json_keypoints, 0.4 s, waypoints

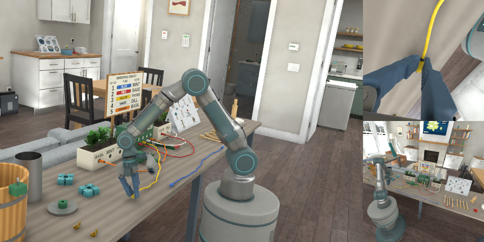R 398 276 34, -25 -3 -97, -94 -22 25, 10. Base. Camera -338 1434 743, 42 -87 -25, -88 -45 11
{"arm": {"points": [428.0, 279.8, 149.7, 412.3, 279.8, 29.8, 383.6, 273.1, 37.4]}, "base": [0.0, 0.0, 0.000]}

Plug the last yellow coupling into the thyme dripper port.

{"arm": {"points": [441.3, 228.2, 223.7, 460.9, 239.7, 105.4, 441.0, 241.7, 104.0]}, "base": [0.1, 0.0, 0.000]}
